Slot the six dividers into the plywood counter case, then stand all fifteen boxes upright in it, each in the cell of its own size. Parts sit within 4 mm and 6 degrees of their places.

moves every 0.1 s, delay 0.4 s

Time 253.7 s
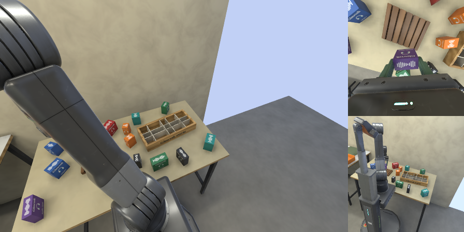C545 R409649342500600500566500575062e443516298

R553500537501504499500
R554501537500505500500
R554500537500505500500
R553500538501504499500
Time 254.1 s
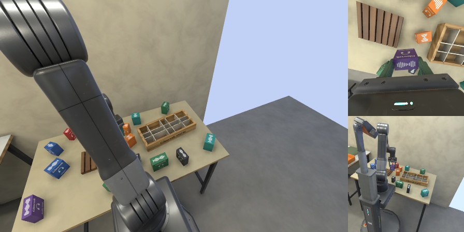C545 R432649357500600500571500570062e451515306

R553500538501504499500
R553500538501505499500
R553500537500505499500
R553500537500504499500
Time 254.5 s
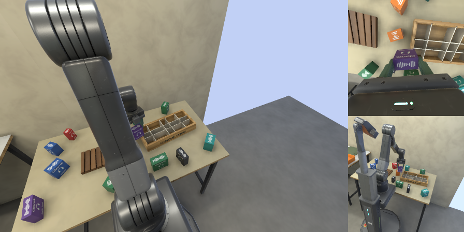C545 R454649373499600500576501565062e460517316

R553500537501504499500
R553500537501505499500
R553500537500505500500
R553500537500504500500
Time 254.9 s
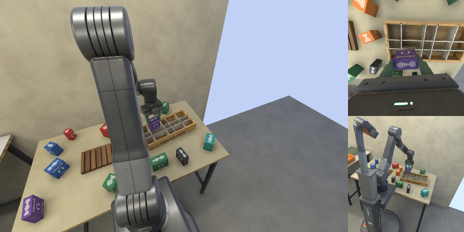C545 R477649389500600499580501560062e469522327

R552501536501504499500
R549503533501503499500
R544506529
R531511521
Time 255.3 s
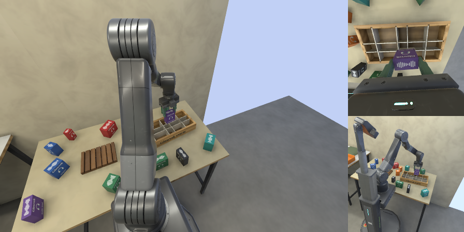C545 R500649405499600499584501554062e480529339

R516514511
R505509504
R501503500
hold
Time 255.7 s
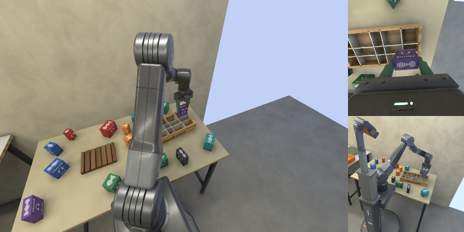C545 R518652418500600499585501552062e489539349

hold
R499499498500501500500
hold
R499501499
R498506498
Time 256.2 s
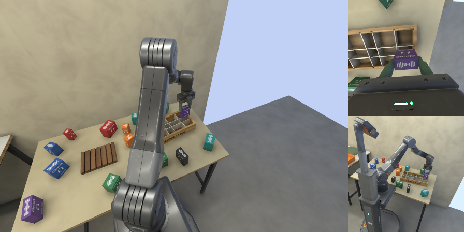C545 R520655419500600500585500552062e490541351

R498511498
R499514498
R499513499
R499509499
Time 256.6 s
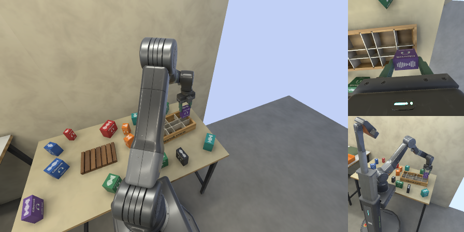C545 R520656419500600500586500552062e490541351

R499506499
R500505498
R500503499
R500501499
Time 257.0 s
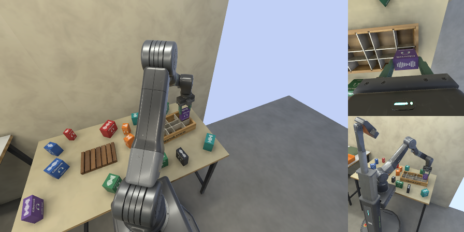C545 R519662419500600500586500552062e490544353

hold
hold
hold
hold
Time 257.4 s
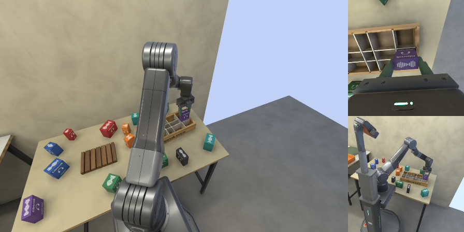C545 R519664419500600500586500552062e490545354

hold
R498498498
hold
R499498498
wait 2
R500505499
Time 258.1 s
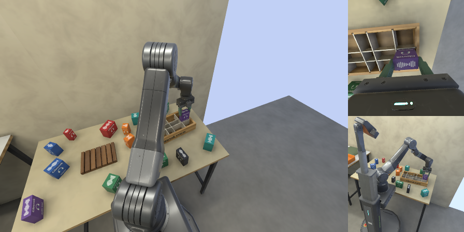C545 R519664419500600500586500552062e490545354

R500512499
R499518499
R499519498
R499517498
R500512498
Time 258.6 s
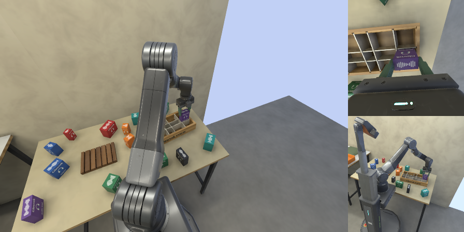C545 R519665419500600500586500552062e491546355

R500507499
R500504499500500500509
hold
hold
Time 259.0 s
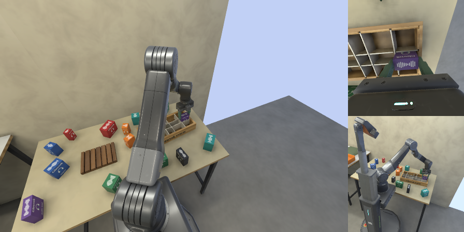C545 R519673418500600500586500552062e491550358

hold
R499497499
R499488499
R498478500500499500514
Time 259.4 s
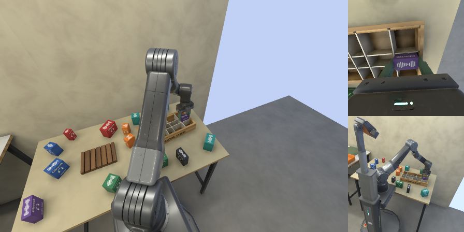C545 R519675418500600500586500552071e491551359

R489469509501494500500
R477467520500488500500
R465476532500481500500
R458489539500476500500
